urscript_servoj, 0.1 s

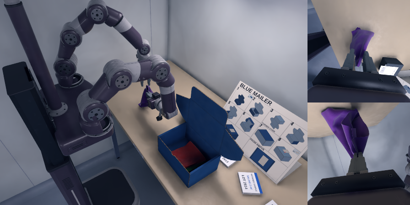R joints 6 48 37 89 -96 -79 7, 413 -9 156, 4 98 -20, -100 4 0, 2. L joints -22 25 18 100 0 38 -88, 424 40 203, -1 0 -100, 94 -34 -1, 28. Torso joints 807. Base. Camera -64 -870 951, 38 65 -66, 85 -53 -3
servoj([0.1098, 0.8355, 0.6374, 1.5530, -1.6671, -1.3755, 0.1201]) # right
rq_move(249) # right
servoj([-0.3887, 0.4293, 0.3104, 1.7384, 0.0025, 0.6719, -1.5341]) # left
rq_move(179) # left
set_torso([0.807])
set_base([0.000, 0.000, 0.0000])

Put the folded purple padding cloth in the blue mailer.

servoj([0.1092, 0.8270, 0.6417, 1.5620, -1.6573, -1.3683, 0.1146]) # right
rq_move(255) # right
servoj([-0.3849, 0.3911, 0.2871, 1.7437, 0.0023, 0.7266, -1.5333]) # left
